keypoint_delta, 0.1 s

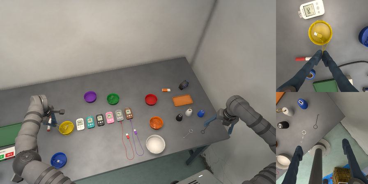R 502 1034 470, 0 100 0, 94 0 -33, 124. L -472 1131 517, -1 100 0, -13 0 -99, 0. Camera 1227, 3 83 56, 100 -4 0

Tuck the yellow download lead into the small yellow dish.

R500500500499500500499500500 L524460467506500498498500499
